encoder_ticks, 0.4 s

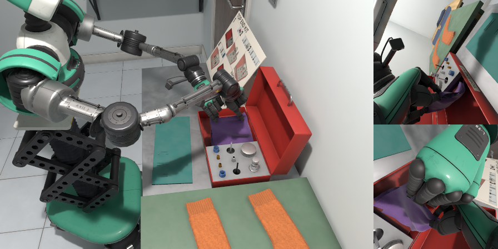R joints 85 33 -74 63 89 -62 -77, 686 -175 115, 47 -22 -85, 0 97 -25, 0, tips 15 35 125, 17 49 125, 7 45 63, -10 43 56, -22 42 51. L joints 68 6 -63 71 66 -42 -46, 597 -174 114, 47 -23 -85, 0 97 -26, 0, tips 11 -39 126, 20 -52 126, 6 -45 62, -10 -43 56, -22 -42 51. Torso joints 235. Base. Camera 431 -915 836, 6 71 -70, 99 -11 -3
3018,2427,1204,2762,3056,1347,1167,0,15,35,125,17,49,125,7,45,63,-10,43,56,-22,42,51,2826,2117,1331,2856,2801,1565,1524,0,11,-39,126,20,-52,126,6,-45,62,-10,-43,56,-22,-42,51,235,0,0,2048

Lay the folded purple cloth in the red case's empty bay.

2969,2379,1215,2741,3051,1410,1179,0,17,60,115,21,28,114,7,45,63,-10,43,56,-22,42,51,2801,2179,1321,2893,2800,1544,1497,0,16,-55,121,19,-38,121,6,-45,63,-10,-43,56,-21,-42,51,235,0,0,2048
